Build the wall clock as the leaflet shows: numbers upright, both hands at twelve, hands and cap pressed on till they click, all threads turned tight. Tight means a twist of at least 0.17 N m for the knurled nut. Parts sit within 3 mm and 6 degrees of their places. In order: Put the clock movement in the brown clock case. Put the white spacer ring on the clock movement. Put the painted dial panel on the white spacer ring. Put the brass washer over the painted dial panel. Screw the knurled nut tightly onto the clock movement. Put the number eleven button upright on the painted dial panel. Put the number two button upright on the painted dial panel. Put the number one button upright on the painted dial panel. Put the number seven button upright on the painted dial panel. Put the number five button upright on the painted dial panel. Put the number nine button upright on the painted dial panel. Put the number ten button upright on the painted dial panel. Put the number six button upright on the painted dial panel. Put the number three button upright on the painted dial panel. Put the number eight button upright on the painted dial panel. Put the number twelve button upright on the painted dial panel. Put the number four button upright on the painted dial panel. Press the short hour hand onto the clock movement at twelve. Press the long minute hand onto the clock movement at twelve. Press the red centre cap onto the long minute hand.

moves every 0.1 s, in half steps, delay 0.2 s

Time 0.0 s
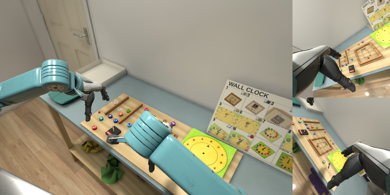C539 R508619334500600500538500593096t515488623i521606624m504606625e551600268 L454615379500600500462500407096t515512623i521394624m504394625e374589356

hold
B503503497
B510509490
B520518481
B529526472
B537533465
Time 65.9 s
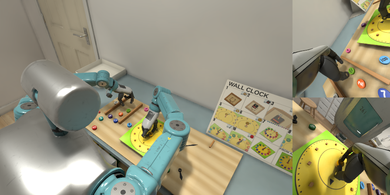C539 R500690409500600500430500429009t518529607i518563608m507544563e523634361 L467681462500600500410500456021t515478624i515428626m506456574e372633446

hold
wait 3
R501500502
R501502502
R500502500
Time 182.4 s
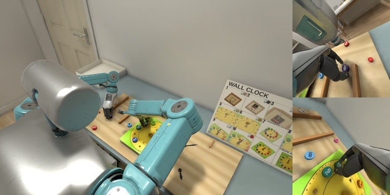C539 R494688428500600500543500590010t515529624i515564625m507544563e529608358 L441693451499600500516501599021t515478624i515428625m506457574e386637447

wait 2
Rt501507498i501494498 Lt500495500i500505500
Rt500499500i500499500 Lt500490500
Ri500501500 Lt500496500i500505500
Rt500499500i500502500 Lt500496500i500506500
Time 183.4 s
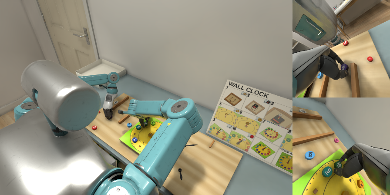C539 R494688428500600500543500590014t515526624i515565625m507545563e529608358 L441694451500600500516500599012t515472624i515434626m506457574e386638447

Rt500496500i500505501 Lt501488497m500500497
Lt501488497i502512497m500500497
Rt500501500i499504500 Lm500500497
Lm500500497
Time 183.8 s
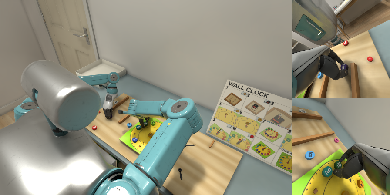C539 R494688428500600500543500590019t515522624i515568625m507545563e529608358 L441694451500600500516500599010t515471624i515435625m506456571e386638447

Lm500500497
hold
R500500500 Lm500500497
R500498500
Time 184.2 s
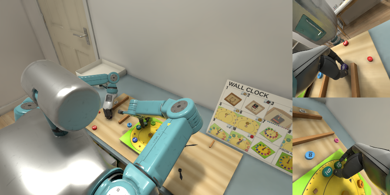C539 R494688428500600500543500590019t515523624i515570625m507545563e529608358 L441694451500600500516500599010t515471624i516435625m506456567e386638447

R501492502 L500496500
R500484500m500500501 L500486500m500499498
R505474494i501499500m500499506 L507474492
R517466482500498500500i501498500m500498507 L517466479500498500500e502482503
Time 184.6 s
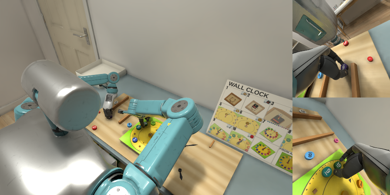C539 R494687428500600499543501590020t515523624i514572625m507545563e529608357 L441694451500600500516500599010t515471624i516435625m506456564e386637447

R533462467500494500500m500499507 L533466457500496500500
R548462451500492500500i500499500m499500506 L551470432500492500500
R564464435500490500500e561464422 L565476417500492500500
R576466421500488500500e567466403 L570482411500492500500
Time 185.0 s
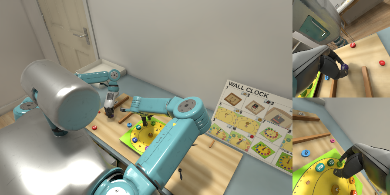C539 R499679423500600500540500591018t515523624i515570625m507543570e534603353 L446687445500600500514500599010t515471624i516435625m506455563e387635448

R584470412500486500500e566472386 L572486409499490498500e526504498
R586474408498486501500m500501501e560482375 L570488411499490498500e553502497
R586476408498486501500e551490367 L570490411498492501500e562504492
R589480409499486498500e539498361 L572494409497492500500e567508489
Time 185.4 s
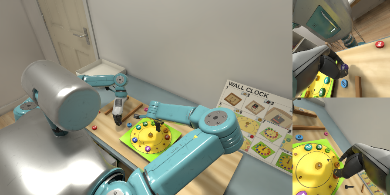C539 R515672406500600501532499595019t515523624i515570625m506543573e548596332 L461683426500600500507499600010t515470624i516435625m506455563e395636448

R589482409499486498500e530520356 L570496411499490498500e566508484
R586482408498488501500e520540353 L568498412500490497500e568508480
R587482410498488501500e507556355 L563502418499492498500e566506477
R589486409500486500500 L553506431499494498500
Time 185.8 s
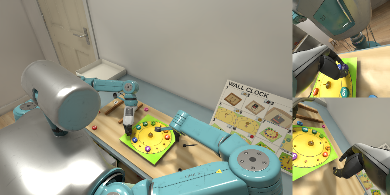C539 R534668386500600501522499598019t515523624i515571625m506544574e557597303 L476682407499600500501500600010t515470624i516435625m506455563e410637445

R582490416499486498500 L539508452499494498500
R566490431499488498500 L524510469
R549492449499492498500 L512508486
R534494466499494498500 L504504495
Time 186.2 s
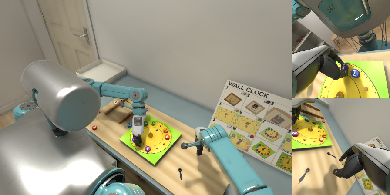C539 R551665368500600501513499599019t515523624i515571625m506544574e556609274 L486683393500600500496500600010t515470624i516435625m506455563e422638441

R520498480
R508500491
hold
hold
